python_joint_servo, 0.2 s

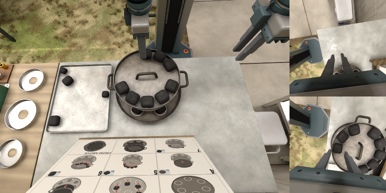R joints 103 50 -92 129 101 -91 -11, 466 -219 992, 0 0 -100, 100 1 0, 55. L joints 97 32 -81 113 -80 99 -8, 527 116 1025, 0 0 -100, 100 -1 0, 27. Torso joints 658. Camera 824 -205 1426, -34 -2 -94, 2 100 -3
right.servo_j([1.799, 0.865, -1.604, 2.247, 1.768, -1.585, -0.199])
right.gripper.move(0.055)
left.servo_j([1.691, 0.561, -1.407, 1.978, -1.391, 1.736, -0.139])
left.gripper.move(0.027)
torso.move(0.658)

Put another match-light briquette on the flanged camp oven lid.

right.servo_j([1.833, 1.029, -1.601, 2.204, 1.792, -1.644, -0.497])
